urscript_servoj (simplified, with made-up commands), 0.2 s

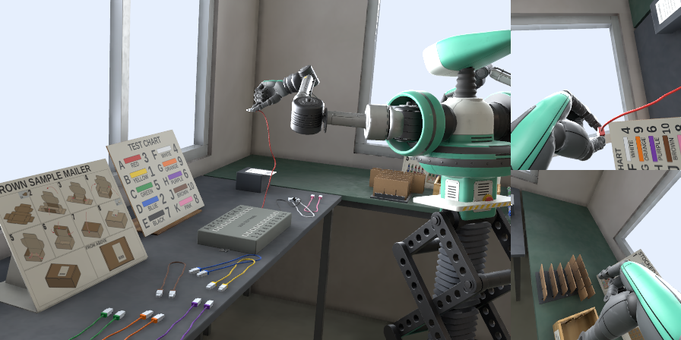R joints 61 98 -29 124 93 -71 37, 425 -339 361, 5 14 -99, 100 -5 4, 72, tips 15 -12 123, 15 106 124, 6 44 75, -10 40 66, -21 39 60. L joints 94 59 -71 98 30 -87 7, 604 416 371, 12 78 -61, -99 11 -6, 0, tips 13 -36 125, 16 -58 126, 7 -45 63, -10 -43 56, -22 -42 51. Torso joints 260. Base. Camera -1364 1530 635, 85 -49 -21, -49 -87 6
right: servoj([1.0560, 1.7171, -0.5069, 2.1652, 1.6188, -1.2469, 0.6466])
right: rq_move(64)
right: set_thumb([0.015, -0.012, 0.123])
right: set_index([0.015, 0.106, 0.124])
right: set_middle([0.006, 0.044, 0.075])
right: set_ring([-0.010, 0.040, 0.066])
right: set_little([-0.021, 0.039, 0.060])
left: servoj([1.6362, 1.0379, -1.2456, 1.7149, 0.5322, -1.5162, 0.1273])
left: rq_move(254)
left: set_thumb([0.013, -0.036, 0.125])
left: set_index([0.016, -0.058, 0.126])
left: set_middle([0.007, -0.045, 0.063])
left: set_ring([-0.010, -0.043, 0.056])
left: set_little([-0.022, -0.042, 0.051])
set_torso([0.260])
set_base([0.000, 0.000, 0.0000])

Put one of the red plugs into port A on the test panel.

right: servoj([1.0554, 1.7150, -0.5059, 2.1633, 1.6176, -1.2482, 0.6462])
right: set_index([0.016, 0.106, 0.124])
left: servoj([1.7458, 1.0378, -1.1757, 1.6320, 0.6763, -1.4518, -0.1006])
left: rq_move(255)
left: set_thumb([0.016, -0.052, 0.120])
left: set_index([0.018, -0.042, 0.120])
left: set_middle([0.007, -0.045, 0.064])
left: set_little([-0.021, -0.042, 0.051])
